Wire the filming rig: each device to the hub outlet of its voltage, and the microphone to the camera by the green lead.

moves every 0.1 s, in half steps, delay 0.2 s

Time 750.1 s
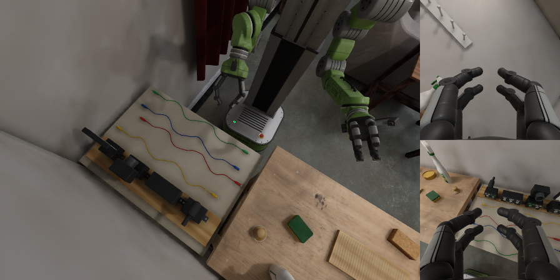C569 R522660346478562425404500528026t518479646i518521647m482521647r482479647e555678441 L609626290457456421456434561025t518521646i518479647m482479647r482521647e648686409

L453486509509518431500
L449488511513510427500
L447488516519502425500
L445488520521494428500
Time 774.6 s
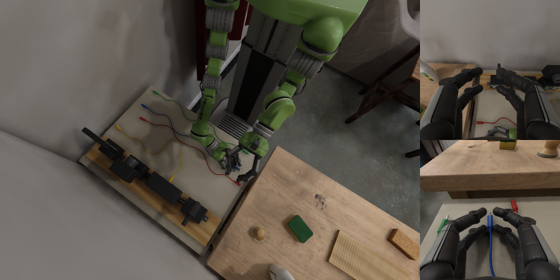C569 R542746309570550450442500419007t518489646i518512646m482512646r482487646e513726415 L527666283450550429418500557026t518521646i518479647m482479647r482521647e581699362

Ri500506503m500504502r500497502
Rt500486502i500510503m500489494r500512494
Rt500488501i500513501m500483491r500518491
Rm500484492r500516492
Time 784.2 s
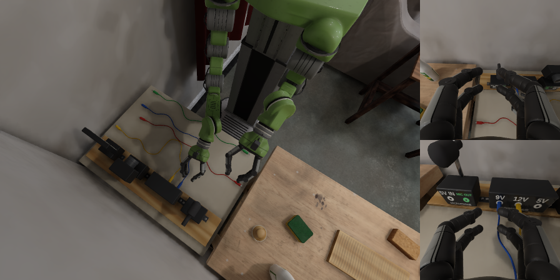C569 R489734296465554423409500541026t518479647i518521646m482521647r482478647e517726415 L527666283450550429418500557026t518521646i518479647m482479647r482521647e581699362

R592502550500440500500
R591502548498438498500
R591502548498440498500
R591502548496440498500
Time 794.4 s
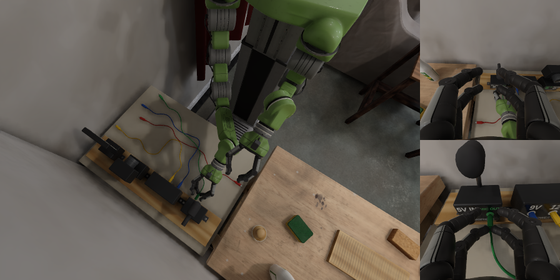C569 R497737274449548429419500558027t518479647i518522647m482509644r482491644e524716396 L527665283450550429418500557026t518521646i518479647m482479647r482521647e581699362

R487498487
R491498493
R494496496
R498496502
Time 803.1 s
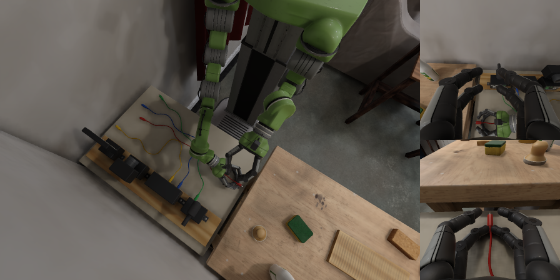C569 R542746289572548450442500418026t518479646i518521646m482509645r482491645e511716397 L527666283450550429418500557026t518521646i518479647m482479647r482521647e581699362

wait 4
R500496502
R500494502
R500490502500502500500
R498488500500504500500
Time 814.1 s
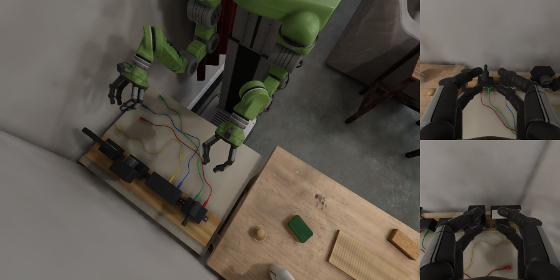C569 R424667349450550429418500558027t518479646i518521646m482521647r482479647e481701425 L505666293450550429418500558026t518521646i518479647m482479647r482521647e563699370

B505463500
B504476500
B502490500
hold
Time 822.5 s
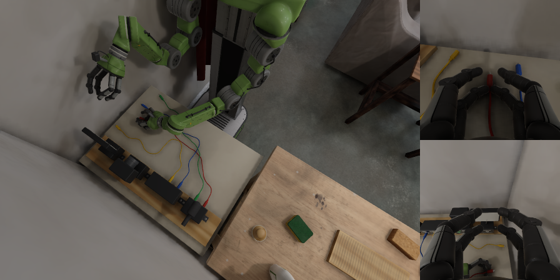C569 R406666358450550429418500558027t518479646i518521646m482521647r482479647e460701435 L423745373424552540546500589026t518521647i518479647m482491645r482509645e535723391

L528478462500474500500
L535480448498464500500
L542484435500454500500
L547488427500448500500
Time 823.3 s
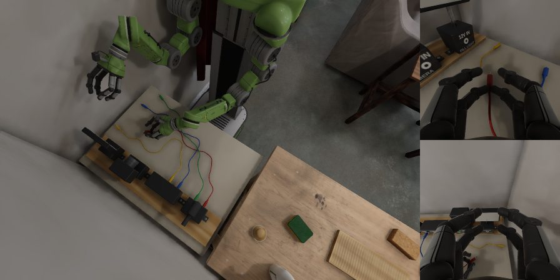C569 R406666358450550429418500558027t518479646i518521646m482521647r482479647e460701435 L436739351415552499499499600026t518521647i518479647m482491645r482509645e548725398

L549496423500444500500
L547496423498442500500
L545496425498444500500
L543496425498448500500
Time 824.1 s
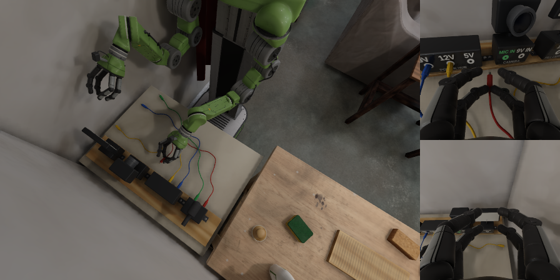C569 R406666358450550429418500558027t518479646i518521646m482521647r482479647e460701435 L456737316440551439428499570026t518521647i518479647m482492645r482509645e552725401

L507498478
L501500490498496500500
L500500496
Le491514493
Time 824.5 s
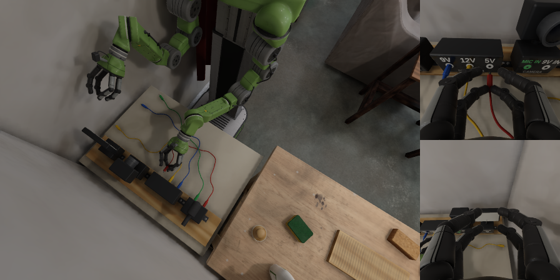C569 R406666358450550429418500558027t518479646i518521646m482521647r482479647e460701435 L460737307450552431419500558026t518521647i518479647m482492645r482509645e549724398

L502498500
hold
hold
hold
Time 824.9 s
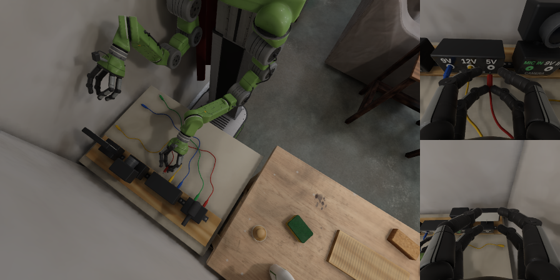C569 R406666358450550429418500558027t518479646i518521646m482521647r482479647e460701435 L460737306450551430418500558026t518521647i518479647m482492645r482509645e548725398

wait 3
L498498500502500500500
L496498498
L496498498
L496500498502498498500
L494498496
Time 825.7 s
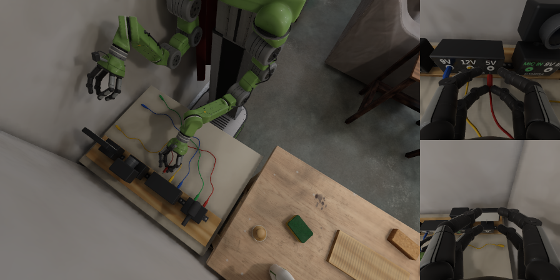C569 R406666358450550429418500558027t518479646i518521646m482521647r482479647e460701435 L459737306450552430418500558026t518521647i518479647m482492645r482509645e547725397

L493498492500500500500
L493500490
L495498490
L495498492
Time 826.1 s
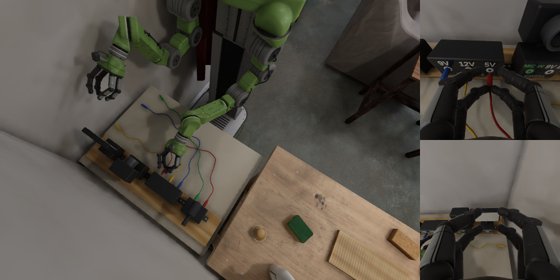C569 R406666358450550429418500558027t518479646i518521646m482521647r482479647e460701435 L457737305451553430418500557026t518521647i518479647m482492645r482509645e546724396

L493498490
L491498489
L491496485
L489498483
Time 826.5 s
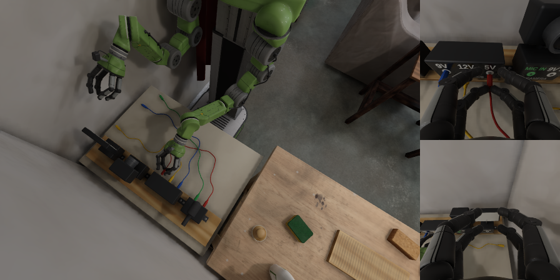C569 R406666358450550429418500558027t518479646i518521646m482521647r482479647e460701435 L456737303452553430418500557026t518521647i518479647m482491644r482509645e544724394

L489498481
L491498485
hold
L496498494
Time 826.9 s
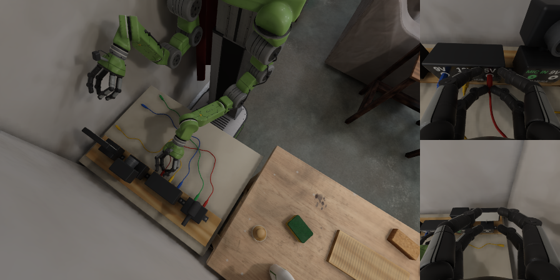C569 R406666358450550429418500558027t518479646i518521646m482521647r482479647e460701435 L455737302452554431418500557026t518521647i518479647m482491644r482508644e542723393

L500500498
L502500502
L504500506
hold
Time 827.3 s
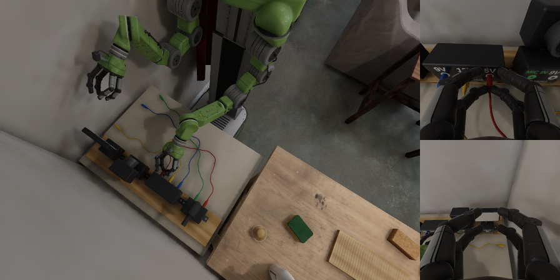C569 R406666358450550429418500558027t518479646i518521646m482521647r482479647e460701435 L455737302452553431418500557026t518521647i518479647m482491644r482508644e543723393

hold
hold
hold
Lm500493501r500508501
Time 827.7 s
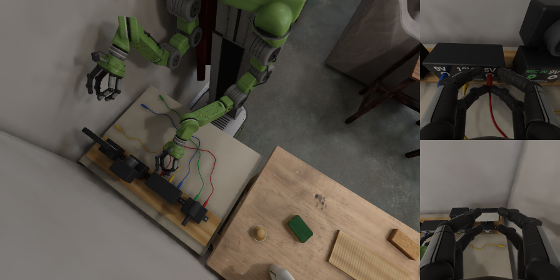C569 R406666358450550429418500558027t518479646i518521646m482521647r482479647e460701435 L456737302451553430418500557026t518521647i518479647m482491644r482508644e543724393

Lm500484503r500517503
Lm500482503r500519503
L502496502m500489502r500511502
Lm500499500r500502500
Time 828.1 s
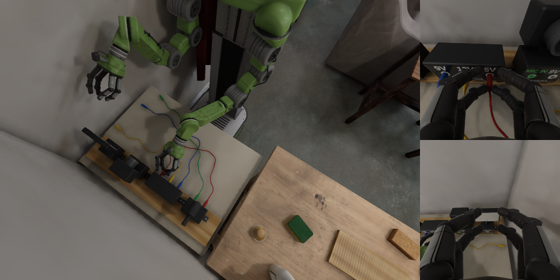C569 R406666358450550429418500558027t518479646i518521646m482521647r482479647e460701435 L456737302451553430418500557026t518521647i518479647m482486645r482513645e544724394

Lr500497500
L502496504
L505494508m500502500
L507492514500502500500
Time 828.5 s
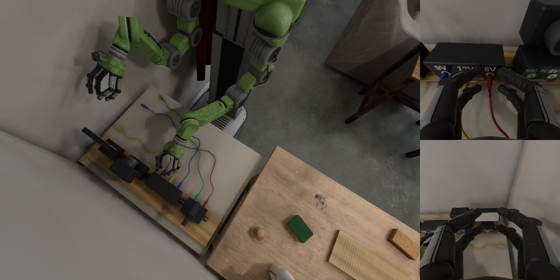C569 R406666358450550429418500558027t518479646i518521646m482521647r482479647e460701435 L456737302451553430418500557026t518521647i518479647m482477647r482523647e544724394

L508490526500506500500
L509488542502512498500
L504486562502524498500
L499488578502534498500
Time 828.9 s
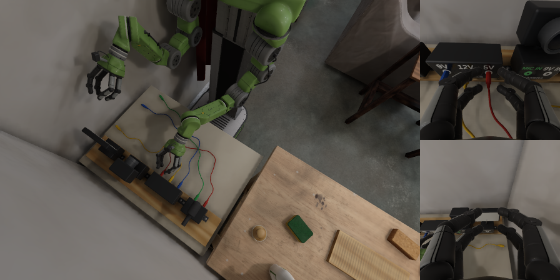C569 R406666358450550429418500558027t518479646i518521646m482521647r482479647e460701435 L457736305450553431419500559026t518521647i518479647m482479647r482521647e546724396

L494490595502542498500
L489492607504550498500
L487494611502554498500
L486496613502556500500
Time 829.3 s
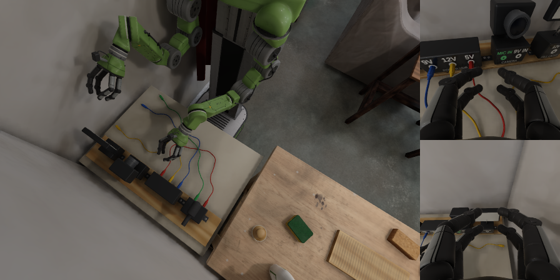C569 R406666358450550429418500558027t518479646i518521646m482521647r482479647e460701435 L456733322437555445435500576026t518521647i518479647m482479647r482521647e553725402

L486498613502556502500
L488498613500556502500
L488498615500558502500
L486498615502558504500
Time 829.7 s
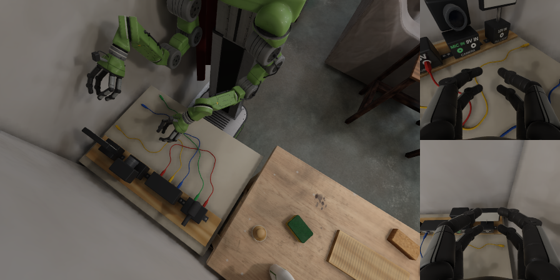C569 R406666358450550429418500558027t518479646i518521646m482521647r482479647e460701435 L453732347421555475470500595026t518521647i518479647m482479647r482521647e560724407

L486498615502558504500
L486498613502558504500
L485498609502556504500
L487502605502554502500
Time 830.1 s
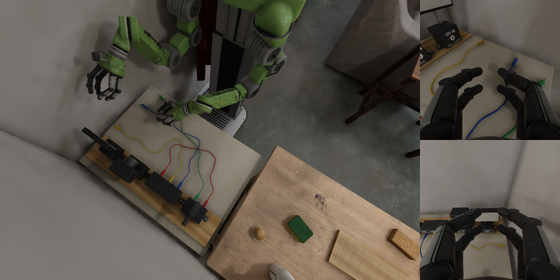C569 R406666358450550429418500558027t518479646i518521646m482521647r482479647e460701435 L450732373416554509511500599026t518521647i518479647m482479647r482521647e562724409

L488510593502546502500
L491516575502536502500
L494524553502524502500
L496528534502516502500
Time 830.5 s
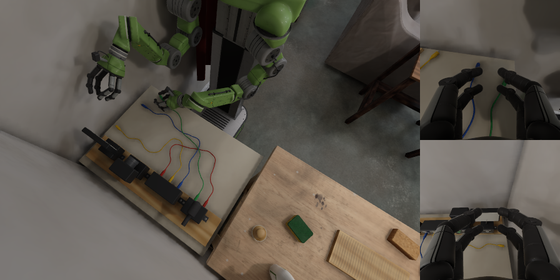C569 R406666358450550429418500558027t518479646i518521646m482521647r482479647e460701435 L447733396424552540547500588026t518521647i518479647m482479647r482521647e558724407

L499528520
L501520510500502500500
L502512504
L502506502
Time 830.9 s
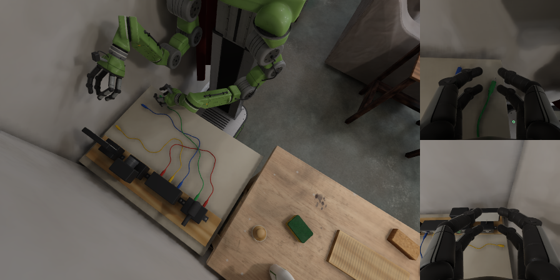C569 R406666358450550429418500558027t518479646i518521646m482521647r482479647e460701435 L445739405430551550558500582026t518521647i518479647m482479647r482521647e557725407

hold
hold
hold
L500500502500502500500t500498499i500502499m500502499r500497499
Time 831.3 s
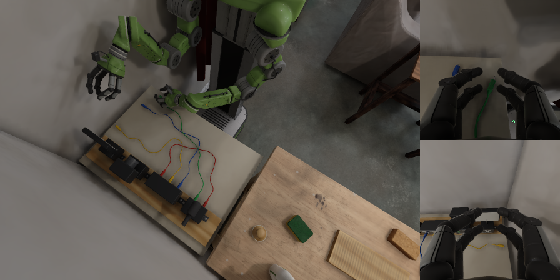C569 R406666358450550429418500558027t518479646i518521646m482521647r482479647e460701435 L445741405430551550558500582026t518521647i518479647m482479647r482521647e557726407

L500504502500504500500t500490497i500513496m500514496r500486495
L500510502500508500500t500498500i500503500m500503500r500496500
L500516500498508500500t500494498i500510497m500510497r500489497
L500518500500506500500t500502502i500497502m500496502r500504502
L500518502500504500500
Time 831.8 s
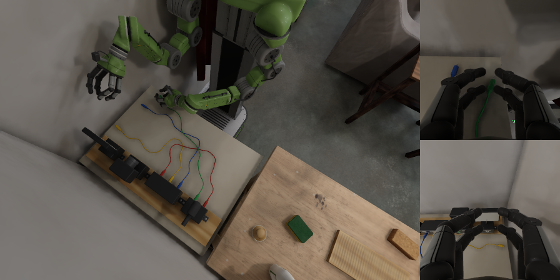C569 R406666358450550429418500558027t518479646i518521646m482521647r482479647e460701435 L445742405432551552560500580013t518515645i518486645m482486645r482513645e556726406

L502514502i500495502m500495502
Lt500501500
L502500502
hold
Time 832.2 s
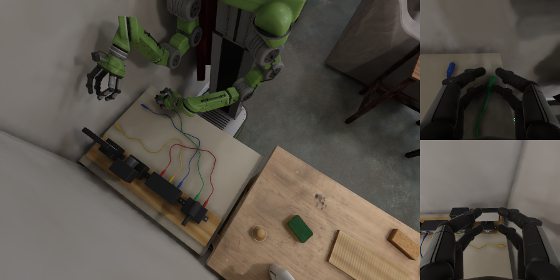C569 R406666358450550429418500558027t518479646i518521646m482521647r482479647e460701435 L445746405433551554563500578017t518517647i518484647m482484647r482516646e555726406

Le494514496
hold
hold
L502500500t500497500i500503500m500502500r500497500
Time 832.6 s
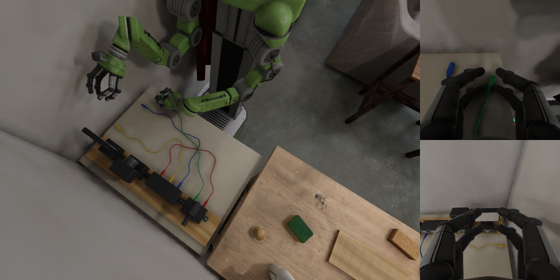C569 R406666358450550429418500558027t518479646i518521646m482521647r482479647e460701435 L445746406433551554563500578018t518517647i518483647m482483647r482517647e555727406

Lt500495500i500505500m500505500r500495500
L502500500t500495500i500505500
Lt500492497i500513495m500513495r500487495
Lt500482491i500527486m500528486r500473486
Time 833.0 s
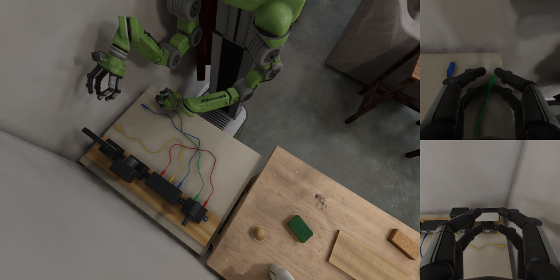C569 R406666358450550429418500558027t518479646i518521646m482521647r482479647e460701435 L445746405433551554563500578012t518513647i518486647m482485647r482514647e555727406

Lt500501500i500499500m500501500r500500501
Li500493503
Lm500497502r500503502
Lt500502501i500496502r500502501
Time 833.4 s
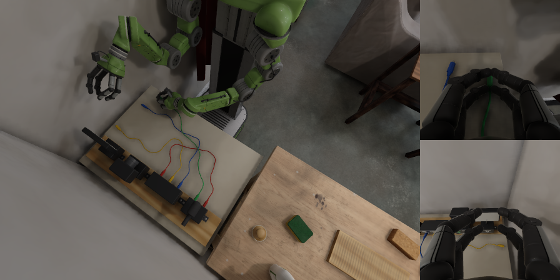C569 R406666358450550429418500558027t518479646i518521646m482521647r482479647e460701435 L445746405433551554563500578000t518508645i518494644m482490646r482510646e555727406

Lm500499501
hold
Lt500509501i500490501m500512494r500488494
Li500491500m500516492r500485492
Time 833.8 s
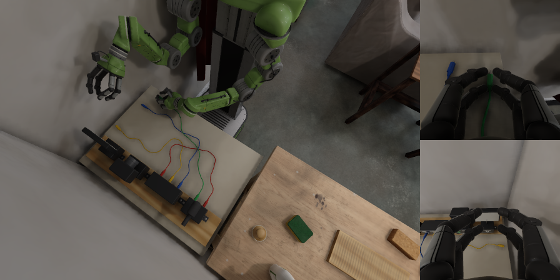C569 R406666358450550429418500558027t518479646i518521646m482521647r482479647e460701435 L445746405433551554563500578007t518512646i518488646m482489647r482511647e555727406

Lt500508500i500492500r500486493
Lm500513494
Lr500488495
hold
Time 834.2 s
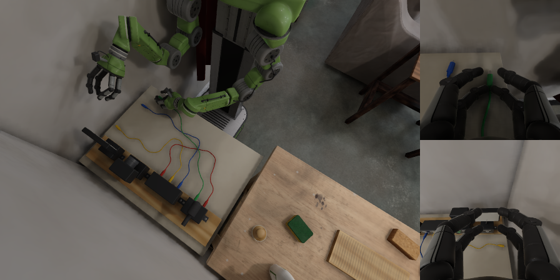C569 R406666358450550429418500558027t518479646i518521646m482521647r482479647e460701435 L445746405433551554563500578025t518521647i518480647m482491645r482509645e555727406

hold
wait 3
Lm500513493r500488493
Lm500516492r500484492
hold
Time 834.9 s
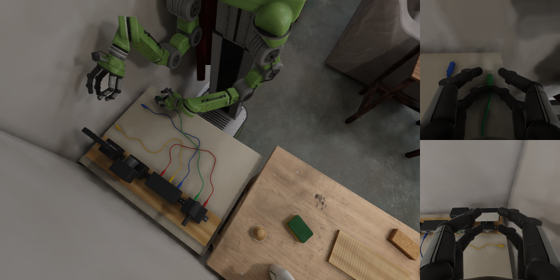C569 R406666358450550429418500558027t518479646i518521646m482521647r482479647e460701435 L445746405433551554563500578026t518521646i518479647m482491645r482509645e555727406

Lr500485492
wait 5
L500498500
L500496500
L502490498
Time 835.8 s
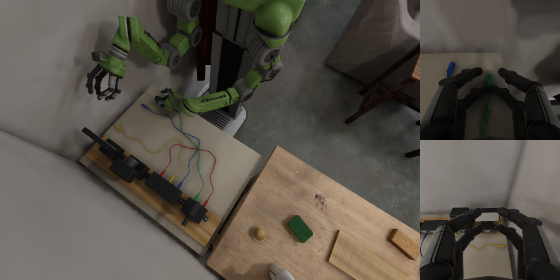C569 R406666358450550429418500558027t518479646i518521646m482521647r482479647e460701435 L445746405433551554563500578026t518521646i518479647m482491645r482509645e555727406

L502486494500496500500
L501482480500488500500
L500478464500478500500
L500480444500466500500
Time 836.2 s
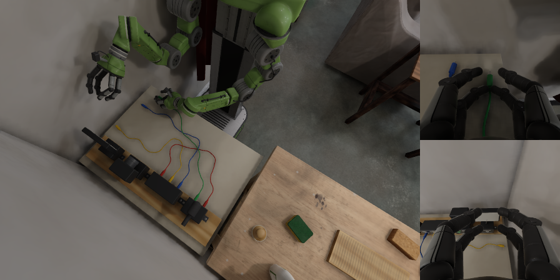C569 R406666358450550429418500558027t518479646i518521646m482521647r482479647e460701435 L445744404433552553562500578026t518521646i518479647m482491645r482509645e555727405

L499482428500456502500
L498484416498448500500
L498488408498442500500
L498490406500440500500
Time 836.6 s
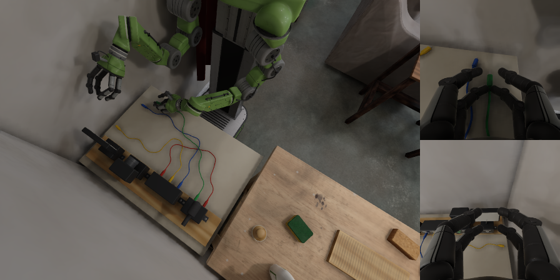C569 R406666358450550429418500558027t518479646i518521646m482521647r482479647e460701435 L444740392422551536542499591027t518521646i518479647m482491645r482509645e558727407

L498494406500438500500
L496494406498438500500
L496494406498440500500
L498496406498440500500
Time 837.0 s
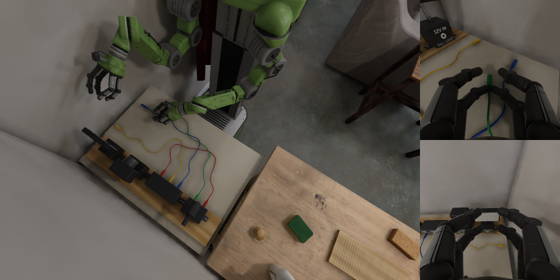C569 R406666358450550429418500558027t518479646i518521646m482521647r482479647e460701435 L443738371415552500500499600027t518521646i518479647m482491645r482509645e561726408

L496496406498438500500
L496494406498438500500
L494494408498440500500
L494494414498446500500
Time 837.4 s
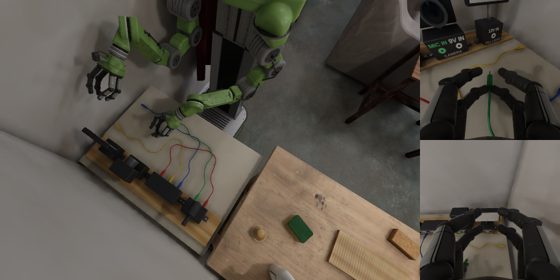C569 R406666358450550429418500558027t518479646i518521646m482521647r482479647e460701435 L443738349423552463457499590027t518521646i518479647m482491645r482509645e557726406

L495494422498454500500
L494496436498466500500
L493496452498476500500
L496496470498486500500
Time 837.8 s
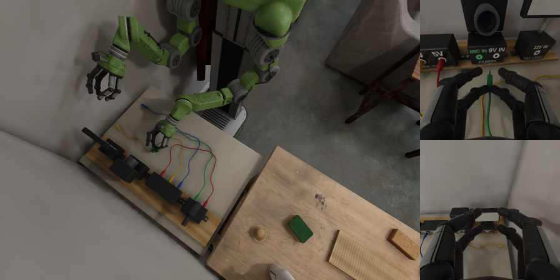C569 R406666358450550429418500558027t518479646i518521646m482521647r482479647e460701435 L442737329443552437426499567027t518521646i518479647m482491645r482509645e545724401

L497498484500494500500
L497498492
hold
L502498500
